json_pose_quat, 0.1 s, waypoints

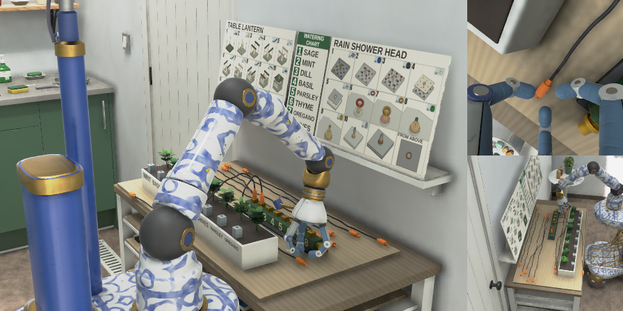R 481 85 885, -26 -10 -96, 96 2 -27, 30, tips 0 -23 133, 20 12 132, -20 11 132. Base. Camera -423 -1028 1623, 50 81 -31, 85 -53 0
{"arm": {"position": [0.481, 0.085, 0.885], "rotation": [0.062, -0.688, -0.712, 0.129], "gripper": 0.030, "thumb": [0.000, -0.023, 0.133], "index": [0.020, 0.012, 0.132], "middle": [-0.020, 0.011, 0.132]}, "base": [0.000, 0.000, 0.000]}

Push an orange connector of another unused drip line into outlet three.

{"arm": {"position": [0.478, 0.084, 0.867], "rotation": [0.057, -0.689, -0.710, 0.136], "middle": [-0.020, 0.012, 0.133]}}
